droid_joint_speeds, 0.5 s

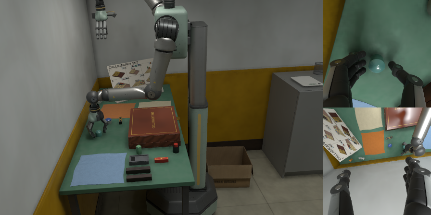R joints 145 21 -119 105 -71 47 79, 475 -103 561, 0 0 -100, 0 100 0, 126, tips 0 -75 145, 23 74 147, 0 74 147, -23 74 147. L joints 10 -1 -9 81 30 -91 8, 514 208 27, 0 0 -100, -87 -49 0, 53, tips 0 37 145, 23 -35 147, 0 -34 147, -23 -34 147. Torso joints 910. Base. Camera 79 1654 858, 2 -91 -42, -100 -1 -4

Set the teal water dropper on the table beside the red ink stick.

[0.00, 0.00, 0.00, 0.00, 0.00, 0.00, 0.00, 0.00, 0.000, 0.000, 0.000, 0.000, 0.000, 0.000, 0.000, 0.000, 0.000, 0.000, 0.000, 0.000, 0.00, 0.00, 0.00, 0.00, 0.00, 0.00, 0.00, 0.70, 0.000, -0.017, 0.000, 0.000, 0.016, 0.000, 0.000, 0.016, 0.000, 0.000, 0.017, 0.000, 0.000, 0.000, 0.000, 0.000]
